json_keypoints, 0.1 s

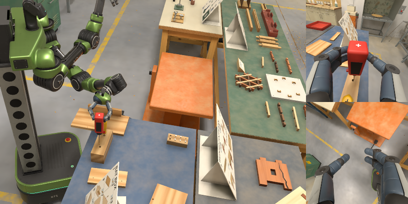R 545 320 1297, 42 30 -85, 18 -95 -24, 36, tips 0 -27 146, 12 26 147, -12 26 147. L 294 -510 1055, -30 -90 -31, -95 31 2, 35, tips 0 27 145, 12 -25 146, -12 -26 146. Base. Camera 102 -1622 2108, 30 71 -64, 95 -31 9
{"right": {"points": [494.2, 283.8, 1399.3, 539.9, 346.4, 1303.5, 550.1, 293.5, 1289.9], "thumb": [0.0, -26.8, 145.9], "index": [11.5, 26.2, 146.6], "middle": [-11.5, 25.6, 146.9]}, "left": {"points": [330.2, -401.9, 1091.9, 267.6, -501.5, 1055.5, 320.1, -518.8, 1054.6], "thumb": [0.0, 26.9, 144.7], "index": [11.5, -25.5, 145.9], "middle": [-11.5, -25.5, 145.9]}, "base": [0.0, 0.0, 0.000]}

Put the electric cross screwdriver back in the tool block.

{"right": {"points": [494.1, 284.0, 1399.2, 539.9, 346.6, 1303.4, 550.1, 293.7, 1289.9], "thumb": [0.0, -26.7, 145.9], "index": [11.5, 25.9, 147.1], "middle": [-11.5, 25.5, 146.9]}, "left": {"points": [330.8, -401.2, 1087.0, 275.5, -503.5, 1051.1, 313.7, -516.0, 1050.7], "thumb": [0.0, -5.9, 131.2], "index": [11.5, 3.3, 134.0], "middle": [-11.5, 2.8, 135.0]}}
